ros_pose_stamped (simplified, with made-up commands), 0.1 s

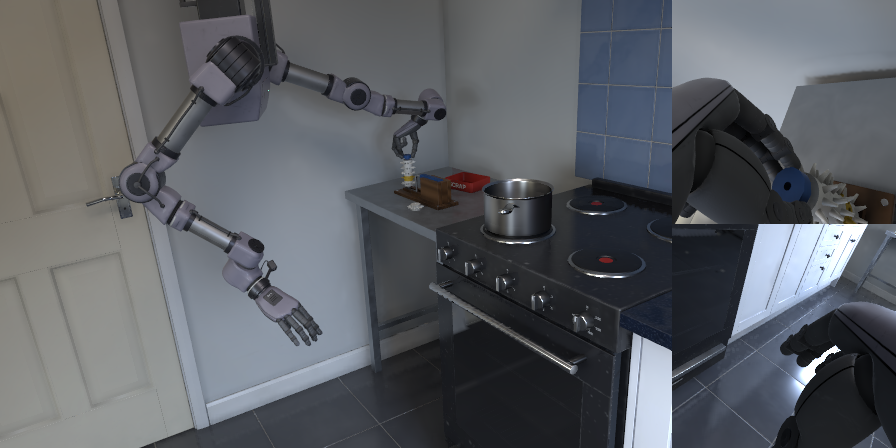R 116 -285 757, 31 9 -95, 66 -74 15, 96, tips 15 -12 123, 26 105 124, 5 106 125, -16 106 122, -40 102 103. L 519 507 1002, 0 0 -100, 93 -38 0, 23, tips 14 -23 125, 22 -61 126, 5 -62 125, -12 -43 56, -28 -40 51. Camera 246 -1554 1476, -1 94 -33, 99 -3 -10
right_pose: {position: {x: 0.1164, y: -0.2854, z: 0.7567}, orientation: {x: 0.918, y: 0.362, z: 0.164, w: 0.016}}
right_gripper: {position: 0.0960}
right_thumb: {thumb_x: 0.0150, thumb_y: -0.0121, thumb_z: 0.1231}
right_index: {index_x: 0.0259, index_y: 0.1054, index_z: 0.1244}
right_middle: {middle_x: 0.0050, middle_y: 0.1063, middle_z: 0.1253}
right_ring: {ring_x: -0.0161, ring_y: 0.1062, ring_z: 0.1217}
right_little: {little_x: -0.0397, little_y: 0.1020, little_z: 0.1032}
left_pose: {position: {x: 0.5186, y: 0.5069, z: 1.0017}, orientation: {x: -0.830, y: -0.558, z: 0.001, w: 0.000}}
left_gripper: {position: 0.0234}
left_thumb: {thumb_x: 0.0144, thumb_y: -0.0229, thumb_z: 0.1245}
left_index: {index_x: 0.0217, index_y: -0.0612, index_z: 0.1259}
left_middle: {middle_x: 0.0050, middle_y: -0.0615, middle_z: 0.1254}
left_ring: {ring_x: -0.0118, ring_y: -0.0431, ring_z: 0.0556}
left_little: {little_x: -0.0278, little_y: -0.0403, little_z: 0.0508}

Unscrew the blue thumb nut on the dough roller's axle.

right_pose: {position: {x: 0.1163, y: -0.2855, z: 0.7567}, orientation: {x: 0.918, y: 0.361, z: 0.164, w: 0.016}}
left_pose: {position: {x: 0.5190, y: 0.5068, z: 1.0017}, orientation: {x: -0.848, y: -0.529, z: 0.001, w: 0.000}}
left_gripper: {position: 0.0240}
left_thumb: {thumb_x: 0.0145, thumb_y: -0.0231, thumb_z: 0.1243}
left_index: {index_x: 0.0216, index_y: -0.0615, index_z: 0.1257}
left_middle: {middle_x: 0.0050, middle_y: -0.0620, middle_z: 0.1250}
left_ring: {ring_x: -0.0116, ring_y: -0.0432, ring_z: 0.0556}
left_little: {little_x: -0.0273, little_y: -0.0395, little_z: 0.0514}
